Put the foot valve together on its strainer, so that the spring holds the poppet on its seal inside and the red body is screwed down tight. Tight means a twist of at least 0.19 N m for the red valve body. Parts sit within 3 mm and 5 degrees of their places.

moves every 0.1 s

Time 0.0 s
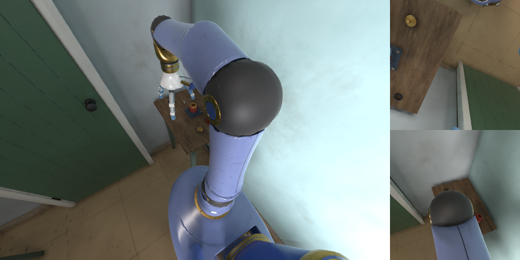C554 R481593356500600500411500453142t500418647i571541647m429541647e517526284

hold
B501502498
B505509494
B511518489
B516527483
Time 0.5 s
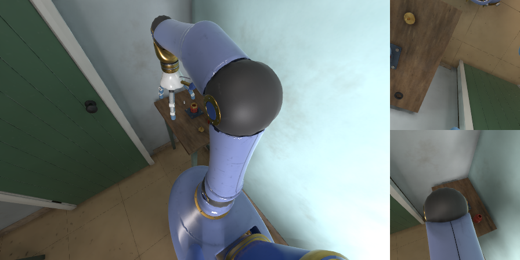C554 R481593356500600500411500453142t500418647i571541647m429541647e518526284

B521535477
B526542472
B530547469
B532552466
B535556463
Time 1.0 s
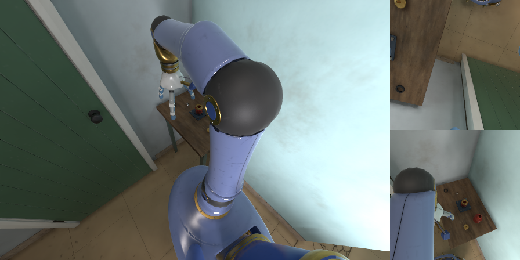C554 R481593356500600500411500453142t500418647i571541647m429541647e520526284

B537558462
B537558461
B535557462
B534554464
B532551467
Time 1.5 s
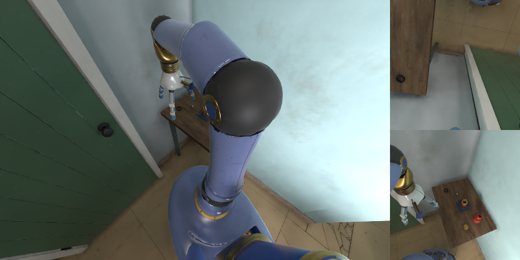C554 R481593356500600500412500453142t500418647i571541647m429541647e520526284

B528546470
B524540474
B519531480
B514523485
B509515490
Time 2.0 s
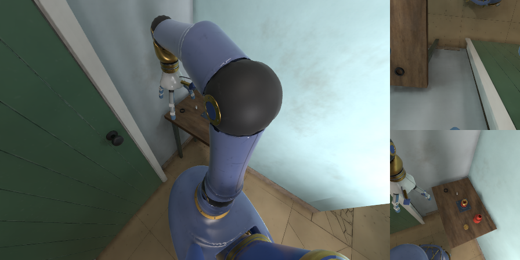C554 R481593356500600500412500453142t500418647i571541647m429541647e518526284

B504507495
B506504493
B513508485
B522514475
B529518466
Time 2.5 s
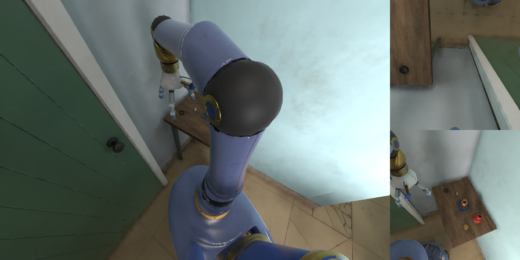C554 R481593356500600500412500453142t500418647i571541647m429541647e518526283

B535521458
B540524453
B544526450
B543526450
B542525451
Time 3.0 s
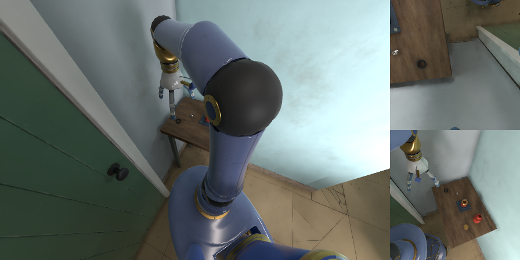C554 R481593356500600500411500453142t500418647i571541647m429541647e519526283

B539524454
B533520462
B527517469
B518512479
B509506489
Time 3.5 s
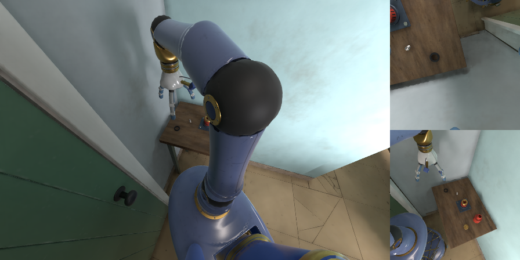C554 R481593356500600500412500453142t500418647i571541647m429541647e518526284

hold
hold
hold
hold
hold
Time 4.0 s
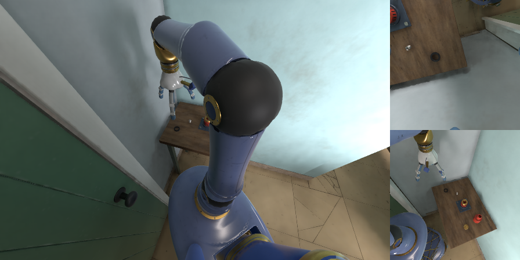C554 R481593356500600500412500453142t500418647i571541647m429541647e517526284

hold
hold
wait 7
R499506503t500501500i499500500m501500500
R498514506t500507500i494497500m506497500
R497524510t500512500i490494500m510494500
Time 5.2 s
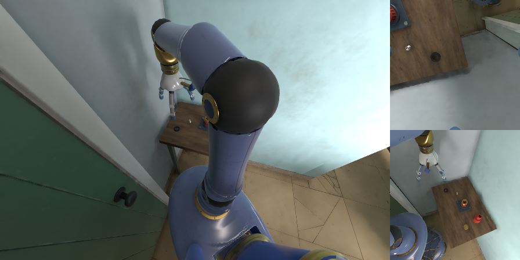C554 R481596358500600500412500453142t500421647i569540647m431540647e516526286

R496531513t500511500i491494500m509494500
R495536515t500509499i491495499m509495499
R495540516t500506500i491495500m509495500
R495541517t500505500i490495500m510495500
R495542517501500501500t500505500i490494500m510494500
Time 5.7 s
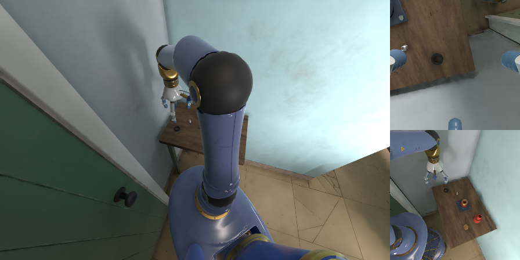C554 R478616365501600499412500453109t500435647i553531647m447531647e511529296

R494543518t500507500i490494500m510494500
R494543518t500508500i490494500m510494500
R495542517t500508500i490494498m510494498
R495542517t500508500i490494494m510494494
R494542517t500508500i490494490m510494490
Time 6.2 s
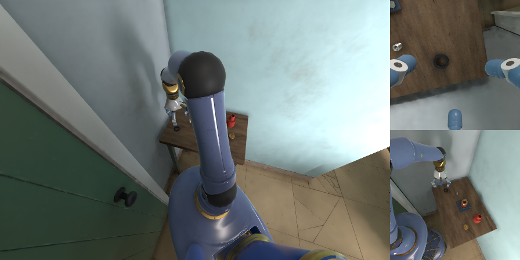C554 R475639375500600499412500453077t500447647i537521644m463521645e504535311

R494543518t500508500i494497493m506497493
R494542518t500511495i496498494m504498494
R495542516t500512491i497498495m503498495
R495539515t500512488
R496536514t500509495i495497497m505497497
